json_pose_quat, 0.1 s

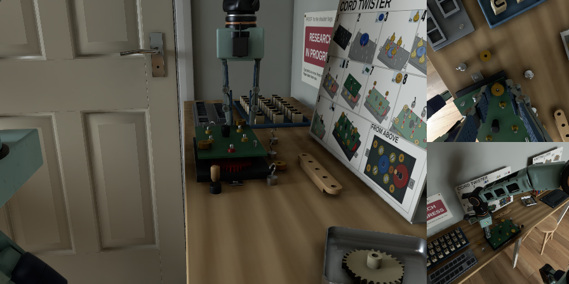R 519 191 66, -1 0 -100, 98 -18 -1, 34. Base. Camera 401 -610 261, 7 95 -30, 100 -8 -2
{"arm": {"position": [0.519, 0.191, 0.066], "rotation": [0.002, -0.768, -0.640, 0.003], "gripper": 0.034}, "base": [0.000, 0.000, 0.000]}

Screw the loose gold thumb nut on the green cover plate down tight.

{"arm": {"rotation": [0.004, -0.771, -0.637, -0.001], "gripper": 0.014}}
